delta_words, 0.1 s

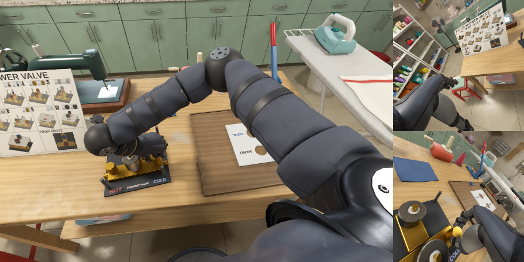R -141 518 326, 0 100 0, 74 0 67, 21, tips 15 27 124, 23 62 125, 8 65 125, -10 43 56, -22 41 51. L -524 282 -102, 0 100 0, 65 0 -76, 96, tips 15 12 123, 21 -106 124, 4 -106 125, -13 -107 122, -28 -104 102. Base. Head -30 50. Camera 596, 0 77 64, 100 0 0

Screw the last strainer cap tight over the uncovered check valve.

R left 1 up 1 ccw 5 close 15t502518494i500493497m499491496r500500500l500500500 L right 0t500500500 B500500500
